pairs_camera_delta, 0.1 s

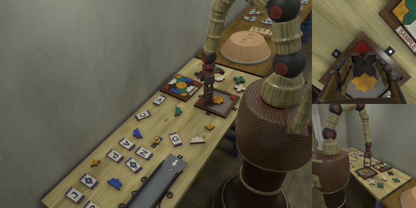R 309 -48 1601, 9 74 66, -14 -65 75, 58. Base. Camera 1963, -8 -74 -67

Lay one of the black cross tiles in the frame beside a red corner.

position x=+0 y=+2 z=+1 rotation rx=+0.1 ry=-0.1 rz=-0.3 grip=-6 | base forward=+0 left=+0 turn_left=+0.0
